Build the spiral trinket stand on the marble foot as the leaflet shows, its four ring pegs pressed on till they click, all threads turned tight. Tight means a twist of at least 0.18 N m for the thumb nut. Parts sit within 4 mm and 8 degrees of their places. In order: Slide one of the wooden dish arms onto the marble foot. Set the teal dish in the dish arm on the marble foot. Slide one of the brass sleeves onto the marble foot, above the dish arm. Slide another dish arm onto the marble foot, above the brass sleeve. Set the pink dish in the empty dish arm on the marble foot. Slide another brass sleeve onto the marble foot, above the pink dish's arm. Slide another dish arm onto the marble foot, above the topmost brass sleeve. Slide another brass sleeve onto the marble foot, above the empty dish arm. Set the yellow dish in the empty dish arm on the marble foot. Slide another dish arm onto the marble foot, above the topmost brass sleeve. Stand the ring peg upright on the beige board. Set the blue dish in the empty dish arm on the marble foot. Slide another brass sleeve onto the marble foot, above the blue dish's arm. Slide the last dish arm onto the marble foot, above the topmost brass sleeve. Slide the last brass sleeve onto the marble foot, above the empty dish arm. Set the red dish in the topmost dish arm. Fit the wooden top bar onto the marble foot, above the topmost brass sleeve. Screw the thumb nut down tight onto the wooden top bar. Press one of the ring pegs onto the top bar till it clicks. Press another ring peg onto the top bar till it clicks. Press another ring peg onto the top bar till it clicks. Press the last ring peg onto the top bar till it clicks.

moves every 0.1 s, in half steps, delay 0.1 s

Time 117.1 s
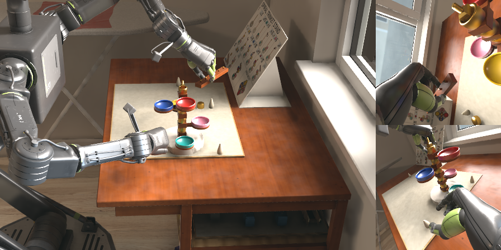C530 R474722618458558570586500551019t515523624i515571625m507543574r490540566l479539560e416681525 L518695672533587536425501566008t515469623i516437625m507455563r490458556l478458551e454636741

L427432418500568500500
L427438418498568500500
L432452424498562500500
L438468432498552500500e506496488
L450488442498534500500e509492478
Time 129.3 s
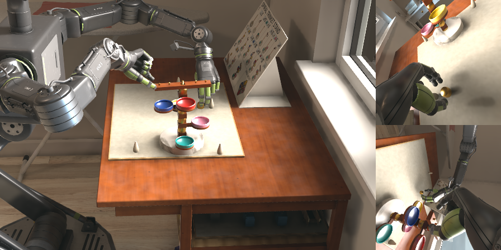C530 R478685639573567512484499599023t515521624i515574625m507543574r490540566l479539560e432653536 L518736704500600501481499598037t515479624i523427625m506427625r490460566l479461560e451672759

Lt500489500i500512500m500512500
Lt500500499i500501500m500500499
Lt501495498i500500499m500500499r500500499l500500499
Lt501488496i499503498m500503498r500500497l501500497
L498498500t501485496i499506498m500506498
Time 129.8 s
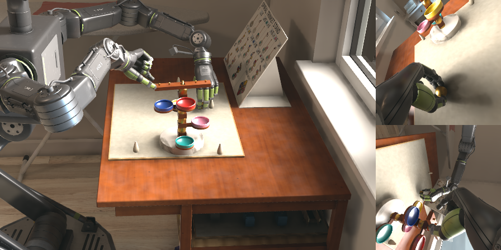C530 R478685639573567512484499599023t515521624i515574625m507543574r490540566l479539560e432653536 L518738704500600501481499598021t515471624i524436625m506435625r490460565l479461559e451673759

Lt500492498i499505498m500504498r500500497
Li499506498m500506498r500500497l501500497
hold
L498486496500496500500t501492498i499505499r500500497
L500458490500492500500r500500497l500500498
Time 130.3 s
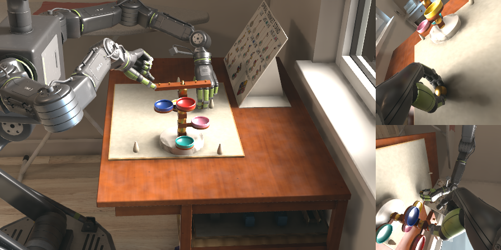C530 R478685639573567512484499599023t515521624i515574625m507543574r490540566l479539560e432653536 L518737704500600501480499598019t515470623i523437625m507436624r490460561l479461555e451672759

L503430474500478500500e494458504
L508410450500454500500t500490498r500499498l500500498
L510404430500438500500t500488497i499506498r500499498l500499498e500422490
L506406424500434498500t501486496i499507498m499506498e503406476
L502412428500434498500m499507497r499499499
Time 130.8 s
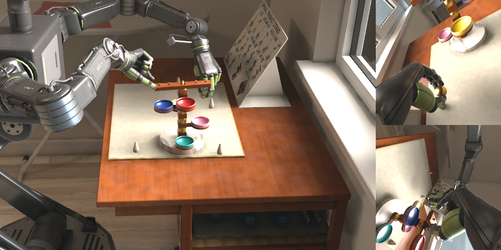C530 R478685639573567512484499599023t515521624i515574625m507543574r490540566l479539560e432653536 L520718692500600501447499585018t515470624i523437625m507436625r491460558l479460552e450655757

L498414432498434500500t501485496i499508498m499508497l500499499
L494412432498434500500r499499499
L488408428500432500500
L480404423500426500500e495398406
L467410419498422500500r500498499l500499500e491400388
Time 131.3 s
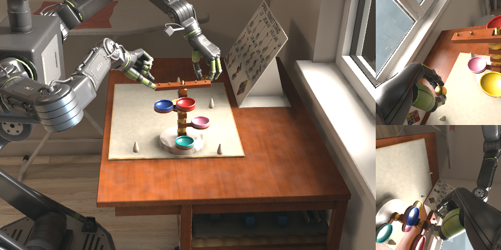C530 R478685639573568512484499599023t515521624i515574625m507543574r490540566l479539560e432653536 L518692671500600501406500533018t515469624i523437625m506436624r490459556l478459551e450629740

L455424415498422500500e486414378
L445444414498424500500
L437466412500428500500e498468378
L443484420500444500500e509496400
L460500433498470502500
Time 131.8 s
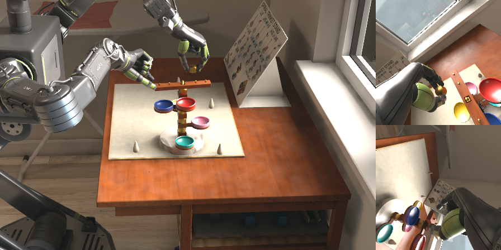C530 R478685639573567512484499599023t515521624i515574625m507543574r490540566l479539560e432653536 L505679648501600501405501469018t515469624i523437625m506436624r490457556l478458551e448615709

L477504459498488502500
L490502484
hold
hold
hold
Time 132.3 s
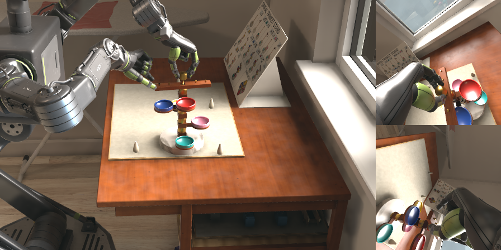C530 R478685639573567512484499599023t515521624i515574625m507543574r490540566l479539560e432653536 L502680642500600500407500464018t515469624i523437625m506436624r490457556l478458551e449616703

hold
L498498502
L498500504
hold
L498498504
hold
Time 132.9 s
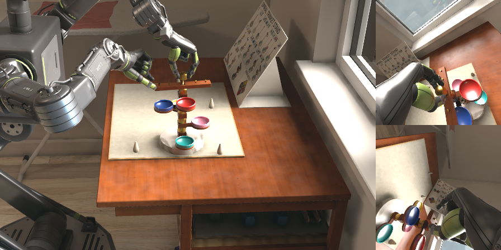C530 R478685639573567512484499599023t515521624i515574625m507543574r490540566l479539560e432653536 L502680643500600500407500464018t515469624i523437625m506436624r490457556l478458551e449616704

hold
R514514508500502500500 L498502502t500483494i499509497m500509496
R528526511500504500500t500506500i500495500 L498508504502500502500t500481493i499510497m500510496
R524522509 L500512504t501480493i499511497m500511496
R510508506i500495500e504498502 L500510502500500502500
Rt500504500i500495500 L496510502i498510497
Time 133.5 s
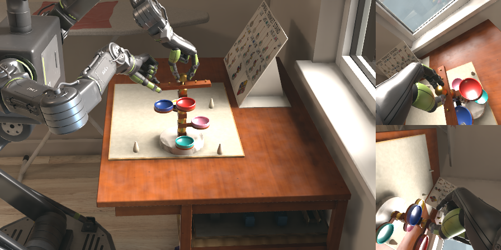C530 R482689640573568511486499599016t515525624i515570625m507543574r490540566l479539560e435655538 L502682643499600501407499464017t514469624i524439625m506436625r490457556l478458551e450617703

Rt500504500i500495500 L496512502
R498498502i500495500
Rt499504500i500494500
Rt500504499i501495499
Rt501512496i502488496m500500497r500501498l500501498 L498502504500506500500
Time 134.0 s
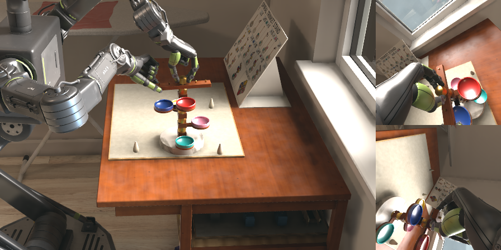C530 R482689640573567511486499599010t515528625i515564626m507543574r490540566l479539560e435654538 L502684643499600501407499465017t514469624i524439625m506437624r490457556l478458551e450617703

Rt502521493i503480492r500500497l501500497 L498502504500542500500
Rt502523492i503479492m500500497 L498502504500582502500e510514580
Ri503479492m500500497r500500497l501501497 L498502504500602502500
Ri504479492m500500497r500500497l501500497 L498502504500604502500
Rm500500497 L498502502500602500500e521558581
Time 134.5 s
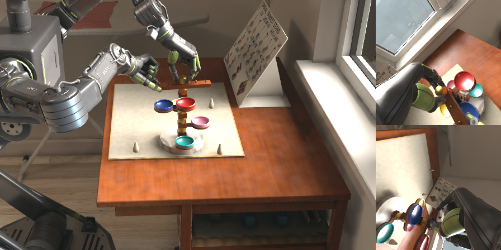C530 R482689640573567511486499599008t515530624i515563625m507544570r490540562l479539556e435654538 L502684643499600502402499522017t515470624i524439625m506437624r490457556l478458551e453623721

Rm500500497r500500497l500500498 L498502502500598500500
L498502502500596500500
Rm500500497r500501497l500500498 L500502502500594502500
L500502502500594502500
Rt503522492m500500497r500501498l500501498 L500502502498596500500
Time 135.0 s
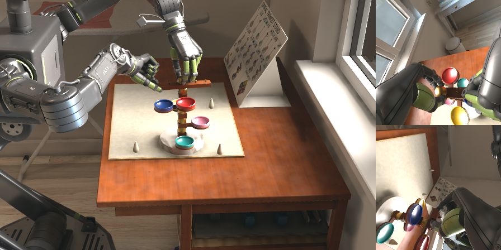C530 R482689640573567511486499599008t515530624i517563625m507544566r490541558l479539553e434654538 L502684643500600503454497589017t515470624i524439625m506438624r490457556l478458551e461642731

L500502502498598500500
L500502502500602502500e532546437
Rm500501499r500501499l500501499 L500502500502604500500
L500502500500606500500
L498502500500592500500
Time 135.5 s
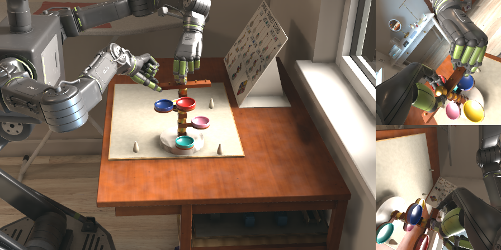C530 R482689640573567511486499599008t516530624i517563625m507544564r490542557l478541551e435654538 L502684643502600502542498591017t516470624i524438625m506438624r490457556l478458551e469653714

Rm500501499r499501499l500501500 L498502500500552500500
hold
Lt499478493m500509497
hold
L498500502t499487496i499506498m500505498
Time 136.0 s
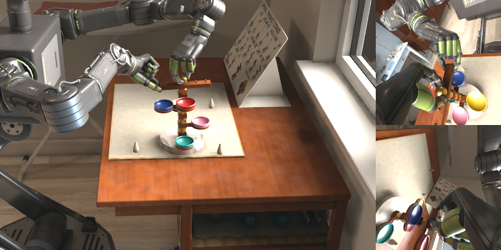C530 R482689640573567511486499599009t516530624i517563625m507545562r489543556l478542551e435654538 L502684643502600501569498572017t516470624i524438625m506438624r490457556l478458551e469654707

L498498502500496502500t500498500i500501500m500501500
L498496502500476504500t500502500i500498500m500499500e497492524
L498496502500434502500t501504500i500496500m500497500
L498496504500400500500t500505500i500493500m500494500r500501501l500501501
L496496504498390498500i500493500r500501502l500500503e473476607
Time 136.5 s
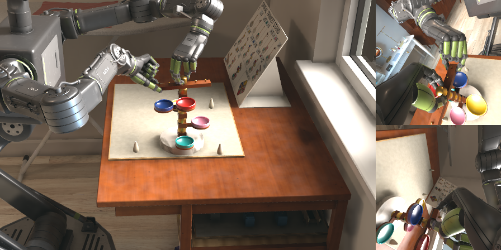C530 R482690640573568511486499599009t516530624i517563625m507545562r489543556l478542551e434654538 L502684643500600502542498591023t516473624i524435625m506436624r490457556l478458551e467652720

L496496502498392498500i500495500r500502506l500501504
L496496500498400498500i500499500r500501504l501503504e464442555
L498496498498406498500r500503504l501502505e461426529
L498496500498410500500r500501505l501500503
Rt503522493 L498496500498410500500m500499501l500499503e463420483
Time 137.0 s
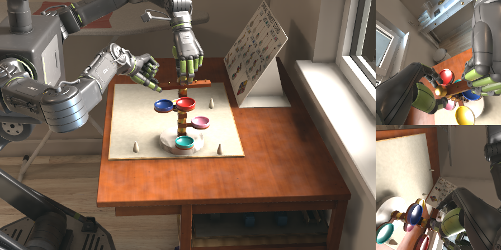C530 R482689640573567511486499599009t516530624i517563625m507545562r489543556l478542551e434654538 L502684643501600501452499588031t515477625i524430625m506431625r490460562l478461557e458636732

L496498500498410500500l500500502
L498496500500404500500
L498498500500400500500r500500501
L498498500500394498500l501500500e475444403
L498498500500386498500
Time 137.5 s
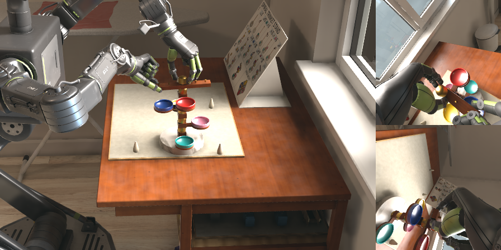C530 R482689640573567511486499599009t516530624i517563625m507545562r489543556l478542551e435654538 L502684643500600501402500520032t515477625i524431625m506430626r490460566l478461559e450618716

L500496500500382500500
L498498500498382500500e517522397
L496498498498384500500e543562415
L496498500500384500500t500498500i500501500m500502500e558594422
L496502502500388502500t500488500i500511500m500512500e542590425
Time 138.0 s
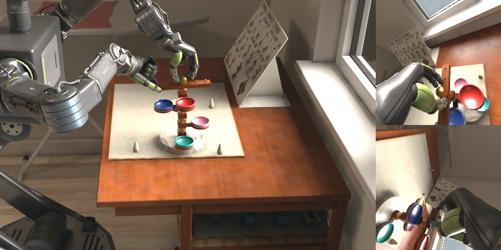C530 R482689640573567511486499599009t516530624i517563625m507545562r489543556l478542551e435654538 L502683643502600500435501424032t515477625i524431625m506430626r490460566l479461559e456627691

L494506504500398504500t500493499i499503500m500504499e501546416
L494504502500420502500t499494500i500505500m500506500e475510419
L496498502500452500500t500494499i499502500m500503499e474498445
L498498504498500500500t502486496i499507498m500508497r500499498l500500498
L498500504498560502500t503479493i498511497m500512495r500500497e516488554
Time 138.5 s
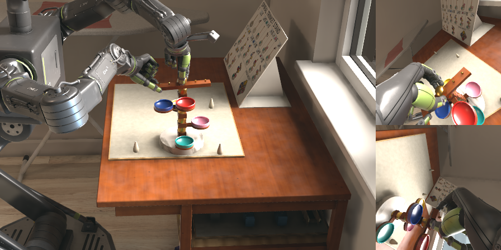C530 R482689640573567511486499599009t516530624i517563625m507545562r489543556l478542551e435654538 L502684643500600501498501400020t514471625i524437626m506436626r490460566l479461559e453631677

L498500504500602502500t503478492l501500497e537504599
Rt504522492 L498496502498616500500t501482494i499508497m500509496r500500497e538510613
L498496502498618500500t501480493i499509497m499509496r500500497l501499498
L498498500500618500500t501477493i499510497m499510496l500500498
L498496500500618500500t501476492r500500497l500500498
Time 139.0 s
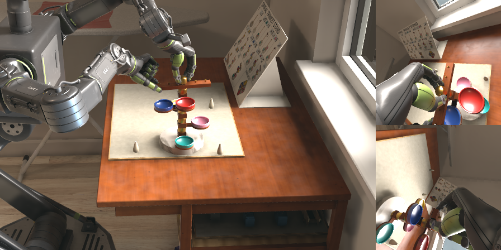C530 R482689640573567511486499599009t517530624i517563625m507545562r489543556l478542551e435654538 L502684643500600500418500442017t516470624i524438625m506438625r490460561l479460556e460631705

L498496502500618500500i498510497l500500498
L498496502498616500500t501479493i498509497r500499497l500499498
L498498502498612500500t501477491i498510496m500511495l500499498
L498498502500608500500t501477492r500499498l500499498
L498496502500602500500r500499498e505552548
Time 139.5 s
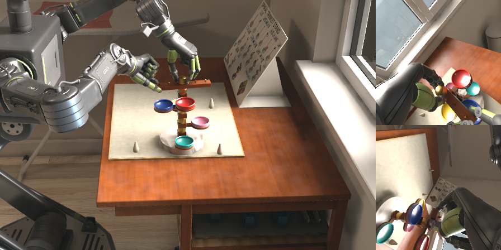C530 R482689640573567511486499599009t517530624i517563625m507545562r489543556l478542551e435654538 L502684643500600501410500543017t516470624i523438625m506438625r490459558l478459553e462642730

L500496500500596502500
L500496500498592502500
L498496500498592502500r499498499l500499499e516544490
L498496500500594502500
L498496500500598502500
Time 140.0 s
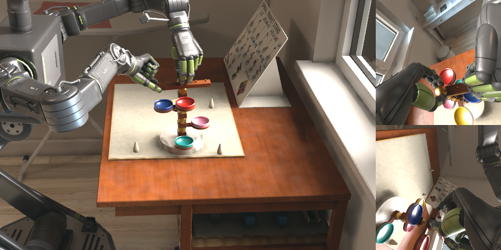C530 R482689640573567511486499599009t517530624i517563625m507545562r489543556l478542551e435654538 L502684643501600501476499597017t516470624i524438625m506438625r490458556l478458551e465654730

L498496500500604502500e524522423
L498498500500612502500
L498496500500612502500
L496496500500576502500t499478492i498512496
L496496500500532502500
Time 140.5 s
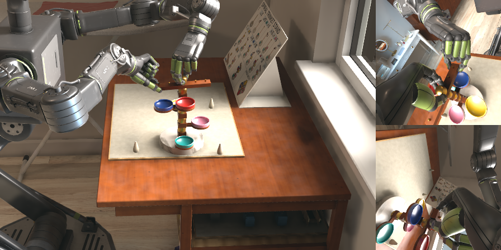C530 R482689640573567511486499599009t517530624i517563625m507545562r489543556l478542551e435654538 L502684643501600500567499574017t517469624i524437625m506438625r490457556l478458551e470657707

hold
hold
L496496500502496502500t499482494i499509497m500509496
L496494500502484500500t500493498i500503499m500504499
L496494502500446500500t500501500i500499500m500499500e498498564
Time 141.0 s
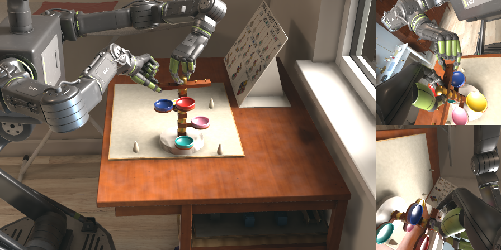C530 R482689640573567511486499599009t517530624i517563625m507545562r489543556l478542551e435654538 L502684643500600501566499575018t516470624i524438625m507437625r490457556l478458551e470657707

L496494502500406500500t501503500i500496500m500497500
L496494504500390500500t501504500i499495500m500495500
L498496502498392498500t500506500i499493500m500494499r500501502l500501501e475476589
L498498500498398498500t499504500i500495500m500495499r500502506l501503503e470452567
L496498500498402500500i500498500m500497500r500501505l501502506
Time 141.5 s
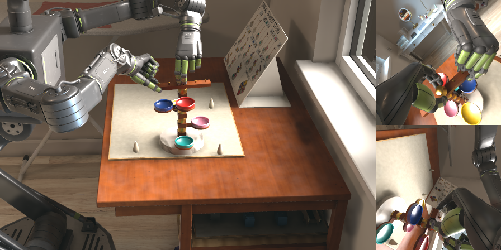C530 R482689640573567511486499599009t517530624i517563625m507545562r489543556l478542551e434654538 L502684643501600501490499599030t516476625i523431625m507431625r490458557l478458551e465652731

L496498500498406500500t499500500m500500501r500501503l501501504
L498498500498406500500m500501500r500502504l500500502e478438499
L498498500498406500500l500500502
L498498500500402500500
L498498500500396500500r500500502e490440432
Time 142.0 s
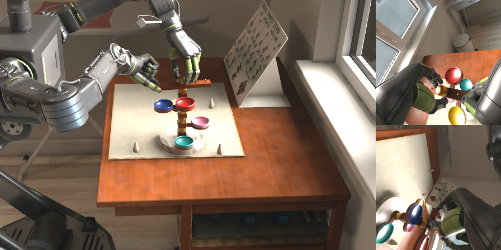C530 R482689640573567511486499599009t517530624i517563625m507545562r489543556l478542551e435654538 L502684643500600501417500556031t515476625i523430625m507430625r490461564l478460557e459636729

L498496498500390500500l500500502
L498498500500386500500
L500498500500382500500r500499501e495472388
L498498500500380500500l501500501
L496496500500382500500
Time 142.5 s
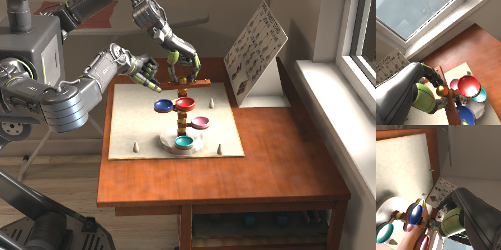C530 R482689640573567511486499599009t517530624i517563625m507545562r489543556l478542551e435654538 L502683643500600500409500458031t515476625i523430625m507430625r490460566l478460559e457626703

L496498500500382500500t500498499m500501500l501501501e517552401
L496502502500388500500t500488499i500511500m500511500e509550406
L496506504500398502500t500489500e479514405
Rt501522492 L496500502500422500500t500497500i500503500m500501500e465492415
L496494502500452500500t501495498i500496499m499498499r500500499l500500499e474496445
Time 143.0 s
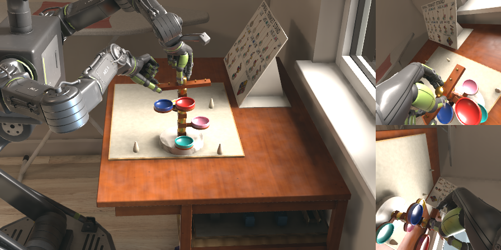C530 R482690640573568511486499599009t517530624i517563625m507545562r489543556l478542551e435654538 L502684643500600501487501401020t514472625i524438626m507437626r490460566l479461560e455632679

L498498502500504500500t503487495i499500498m499502497r500500497l500500497e494492496
L498500504500566502500t503480493i499506497m499507496l501500497e518488559
L498498506498606502500i499507498r500500497e535498603
L500496504498618500500t500481494i499510498m500508498r500500497l501499497
L500494504498620498500i499509498
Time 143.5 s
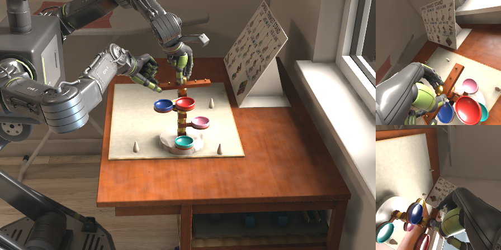C530 R482689640573567511486499599009t516530624i517563625m507545562r489543556l478542551e435654538 L501684643499600501449500414018t517469623i523436624m505437623r490460563l479461557e458630693

L498494502500620500500r500500497e512504612
L498496502500620500500t500480493i499507498r500499497l500500498
L500496502498620500500m500507497l500500498
Rt503522492 L498496502498618500500
L498496502498614500500r500499498l500499498e503548590
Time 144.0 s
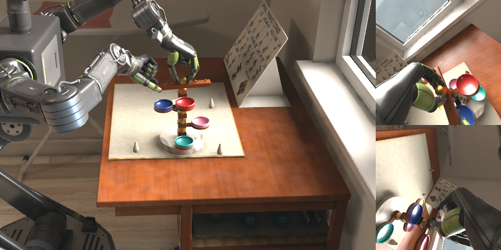C530 R482689640573567511486499599009t516530624i517563625m507545562r489543556l478542551e435654538 L502684643500600501400499505017t516469624i524437625m506437624r490459559l479460553e461636722

L498496500498610500500
L498496500498604500500
L498496500498598498500r499499499l500499499
L498496500498594500500e512544508
L500496500500592500500
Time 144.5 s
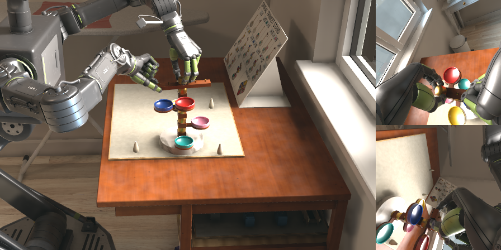C530 R482689640573568511486499599009t517530624i517563625m507545562r489543556l478542551e434654538 L502684643500600501446499584017t516469624i524437625m505437624r490458557l478459551e463649733

L498496500500594500500
L498496500500600500500e524536445
L498496500500606500500t499481494r500499499
L498496500500612498500
L498496500500610498500
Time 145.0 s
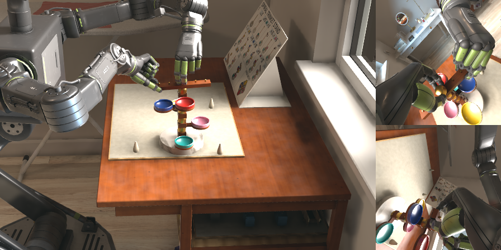C530 R482689640573567511486499599009t517530624i517563625m507545562r489543556l478542551e435654538 L502684643500600501533500594017t515469624i524436625m505437624r490457556l478458551e469658717

L496496500500572500500
hold
hold
hold
L496494500502496498500t500490497i499504499m500504499
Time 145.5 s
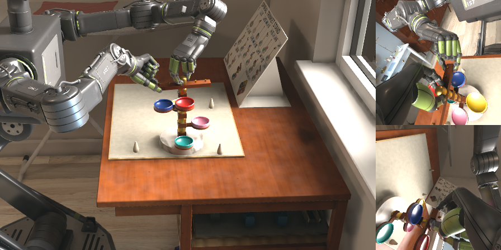C530 R482689640573567511486499599009t517530624i517563625m507545562r489543556l478542551e434654538 L502684643499600500569501572017t514469624i524437625m506437624r490457556l478458551e470657706

L496494500502486498500t501500500i500499500m500501500e498492516
L496494500502446498500t501502500i500498500m500498500
L498494502500406498500t501503500i500495500m500496500
L498496504498392500500t501503500m500495500e479490609
L496496504498392500500m500497500
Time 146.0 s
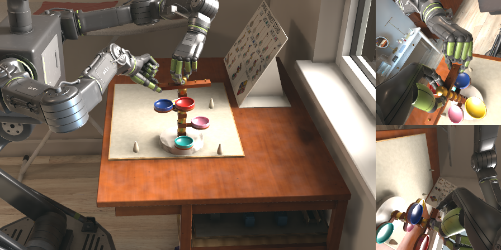C530 R482689640573567511486499599009t517530624i517563625m507545562r489543556l478542551e434654538 L502684643500600501519499598025t515473624i524433625m506433625r490457556l478458551e468656723

L498498502498396500500t500503500m500498500r500501502l500501501e468448567
L498498500498402498500r501503503l501503503
L498498500500406500500i500499501m501498501r500502506l501502505
L498498500500406500500r500501504l501501503
L498498500498406500500r500500503l500500502
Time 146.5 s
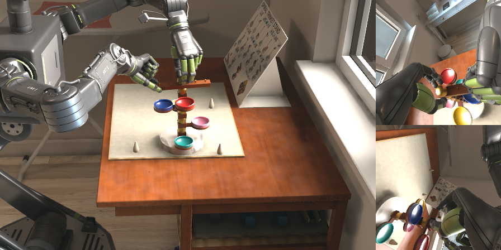C530 R482689640573567511486499599009t517530624i517563625m507545562r489543556l478542551e434654538 L502684643500600501435499576030t515476624i524431626m506431625r490460561l479461555e460641733

L498498500498402500500r500499504l500500502
L498498500500396500500e488438432
L498498500500390500500r500500502
L500496500500384498500r500500502l500500502e491454396
L500498500500382500500r500501501
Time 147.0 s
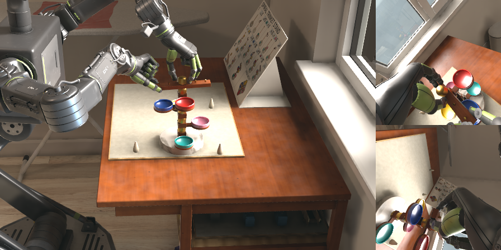C530 R482689640573567511486499599009t517530624i517563625m507545562r489543556l478542551e435654538 L502684643500600500400500500031t515476624i524430626m507430626r490459564l478461557e457627715

L498498500500382500500
L496498500500382500500l501500501
L496498500500382500500t500499500i500503500m500502500r500500501e517550399
L496500500500388502500t500489500i500506500m500511500e513554408
L496506504500398504500i500506500e485522406
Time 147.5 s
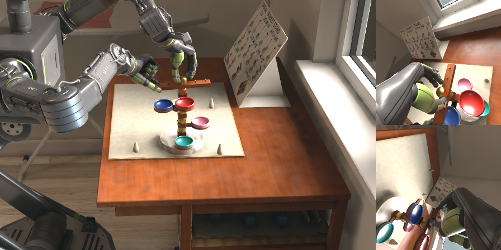C530 R482689640573567511486499599009t517530624i517563625m507545562r489543556l478542551e435654538 L502683643501600500453501412029t515475624i524432626m507431626r490460566l479461559e459632688

L494502502500422500500t500493500i500507499m500506499e467496417
L496496502500452498500t501499499e474496445
L498498504500504500500t502490497i499504499m499507497r500500499e494492496
L498500504500566502500t503481494i498508498m499511496r500500497l500500498e518490559
L498498502500606502500t503474491i498510496m499513494e535500601
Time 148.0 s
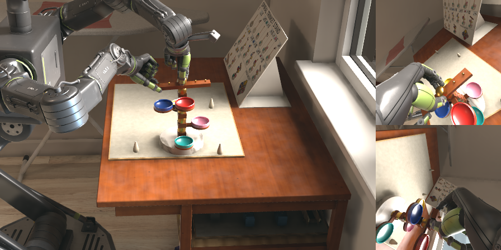C530 R482689640573567511486499599009t517530624i517563625m507545562r489543556l478542551e435654538 L502684643500600501488501401019t515472625i524438625m506438626r490460566l479461559e455630682

L498496502498618500500m500511495r500500497l501500497
L498496502498618500500t500476491m500512495r500500497
L498496502498618500500r500500497l501499498e511504610
L498496500500618500500r500500497l500500498
L498496500500618500500t499480494i499509498m499511496r500500497l500500498
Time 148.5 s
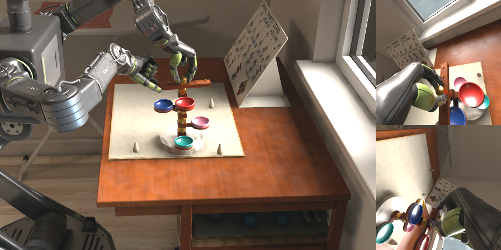C530 R482689640573567511486499599009t517530624i517563625m507545562r489543556l478542551e435654538 L502684643500600501407500464017t517470624i524438625m507438626r490460561l479460555e460631711

L496496500498614500500t498482495i499507498m499509496l500500498
L496496502498610500500t498483495r500499497l500499498e501548590
L496498502500606500500t499481494i498508497m499511495l500499498
L496498502500602500500t499479493i498509497m499512495
L498496502500596502500t500477492i498510497m499513495r499499498l500499499
